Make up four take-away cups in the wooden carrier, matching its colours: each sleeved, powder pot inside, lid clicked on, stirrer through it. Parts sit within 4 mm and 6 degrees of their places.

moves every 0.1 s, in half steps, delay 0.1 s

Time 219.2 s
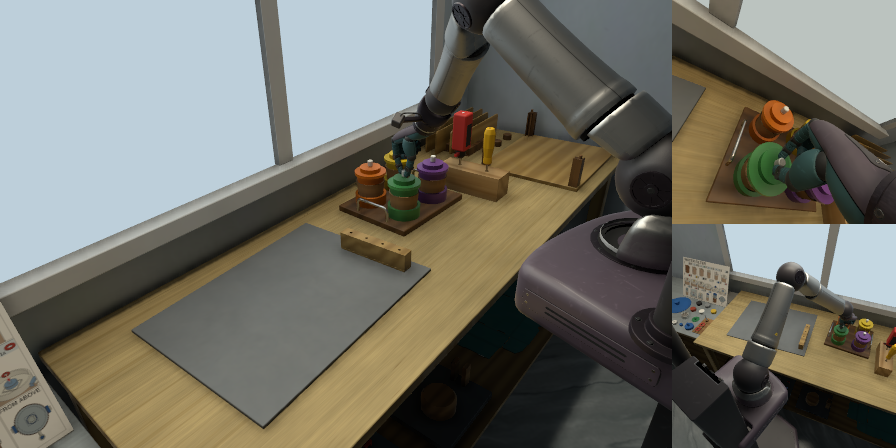C530 R534628535500600500450500586002t516535625i516559626m507545564r490542557l478541552e552522444

Rt500497500i499503500
Rt500495500i499505500
R503494500t500483500i500517500m500500502r500499504l500499503
R503476500t500481500i500517500m500497505
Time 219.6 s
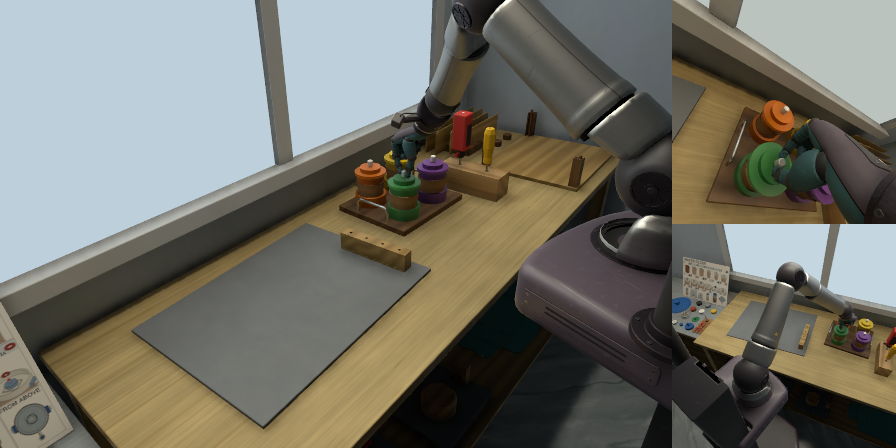C530 R534629535500600500450500586006t516532625i515562625m507545564r490542557l478541552e552522444

R502452497t499486500m500498505r500499503
R504420495m499500506r500498504l500500502
R505396491m499501505
R512386479r500499503l500500502
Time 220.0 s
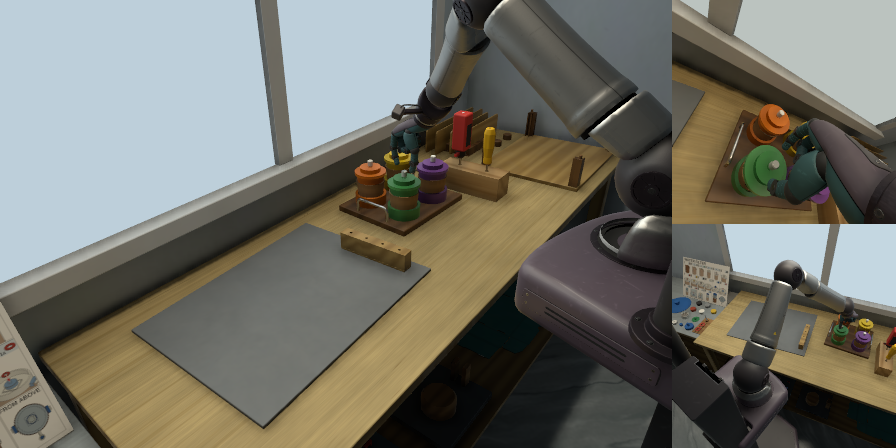C530 R534622535499600500450500586031t515515625i515579625m507543570r490541561l478540555e552519441

R520390462m500500502r500500502
R533410436501500498500l500500502
R539434419m500500501r500500502
R539462419r500501501e539440434
